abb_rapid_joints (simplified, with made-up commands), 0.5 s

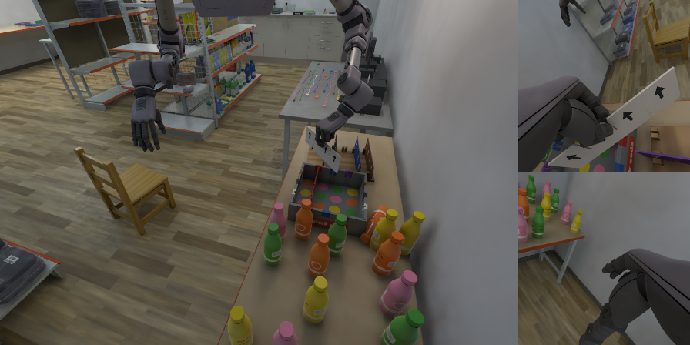R joints -42 12 135 10 -52 8, 266 -274 1066, 4 11 -99, 100 4 5, 96, tips 15 -12 123, 26 105 124, 5 106 125, -16 106 122, -40 102 103. L joints -46 44 116 75 -48 -78, 158 323 965, 1 -4 -100, -29 95 -4, 0, tips 15 -39 124, 21 -51 125, 5 -51 125, -12 -42 57, -27 -39 52. Torso joints 719. Base. Camera 1009 70 1496, -78 -1 -62, 1 100 -2
T_ROB_R: MoveAbsJ [-41.9,11.7,135.0,9.9,-52.3,7.5], v10, fine, tool0;
T_ROB_R: g_MoveTo 96.0;
T_ROB_R: Set_thumb [15.0,-12.0,123.1];
T_ROB_R: Set_index [25.9,105.4,124.4];
T_ROB_R: Set_middle [5.0,106.3,125.3];
T_ROB_R: Set_ring [-16.1,106.2,121.7];
T_ROB_R: Set_little [-39.7,102.0,103.2];
T_ROB_L: MoveAbsJ [-46.0,43.8,116.4,74.9,-48.0,-77.7], v10, fine, tool0;
T_ROB_L: g_MoveTo 0.0;
T_ROB_L: Set_thumb [14.9,-39.2,123.7];
T_ROB_L: Set_index [20.8,-51.3,124.8];
T_ROB_L: Set_middle [5.0,-50.7,125.0];
T_ROB_L: Set_ring [-11.6,-41.7,56.8];
T_ROB_L: Set_little [-27.4,-38.7,52.3];
Set_torso [719.4];
Set_base [0.0,0.0,0.0];

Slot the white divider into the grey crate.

T_ROB_R: MoveAbsJ [-41.9,11.7,135.0,9.9,-52.4,7.6], v10, fine, tool0;
T_ROB_L: MoveAbsJ [-31.8,30.8,111.6,55.6,-44.5,-47.1], v300, fine, tool0;
T_ROB_L: g_MoveTo 0.4;
T_ROB_L: Set_thumb [19.0,-68.0,109.9];
T_ROB_L: Set_index [19.8,-36.5,117.8];
T_ROB_L: Set_middle [5.0,-35.4,116.1];
T_ROB_L: Set_ring [-11.5,-41.5,56.8];
T_ROB_L: Set_little [-27.3,-39.4,51.0];
Set_base [-0.2,0.1,0.0];
